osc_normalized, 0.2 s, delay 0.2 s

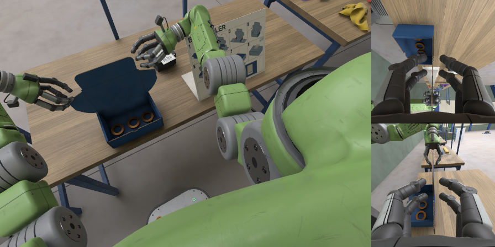R 623 -131 1076, 0 97 -26, 100 -1 -3, 25, tips 18 -21 146, 18 20 147, -18 21 147, -18 -21 147. L 627 162 1018, -2 -57 -82, 100 -1 -2, 24, tips 18 20 147, 18 -20 147, -18 -20 147, -18 21 147. Base. Camera 91 -31 1549, 40 -22 -89, -48 -88 0

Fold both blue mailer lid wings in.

[-0.004, 0.054, -0.018, 0.000, 0.000, 0.000, 0.82, 0.000, 0.013, 0.000, 0.000, -0.018, 0.000, 0.000, -0.015, 0.000, 0.000, 0.016, 0.000, 0.002, -0.025, -0.035, 0.000, 0.000, 0.000, 0.83, 0.000, -0.016, 0.000, 0.000, 0.015, 0.000, 0.000, 0.015, 0.000, 0.000, -0.015, 0.000, 0.000, 0.000, 0.000]
